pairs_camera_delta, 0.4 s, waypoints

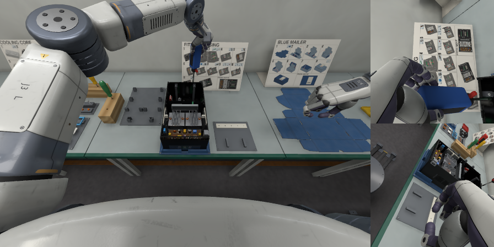R 431 -22 426, 0 58 82, -100 -7 5, 9, tips 17 30 107, 18 64 108, 6 44 74, -10 40 66, -21 39 60. L 59 -335 584, -24 24 94, -84 43 -32, 36, tips 10 -19 124, 22 -69 125, 4 -71 125, -12 -72 122, -29 -66 109. Base. Head 0 54. Camera 609, 0 -58 -81

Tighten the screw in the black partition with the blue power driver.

R: position x=+0 y=+0 z=-1 grip=+1 index index_x=+0 index_y=+0 index_z=+0 middle middle_x=+0 middle_y=+0 middle_z=+0 ring ring_x=+0 ring_y=+0 ring_z=+0 little little_x=+0 little_y=+0 little_z=+0 | L: position x=-47 y=+43 z=-43 rotation rx=+0.1 ry=+5.9 rz=+8.3 grip=-15 thumb thumb_x=+6 thumb_y=-37 thumb_z=-12 index index_x=-1 index_y=+18 index_z=-5 middle middle_x=+0 middle_y=+11 middle_z=-3 ring ring_x=+0 ring_y=+6 ring_z=-1 little little_x=+1 little_y=+0 little_z=+0 | base forward=+0 left=+0 turn_left=+0.0 | head pan=+0.0 tilt=-0.1
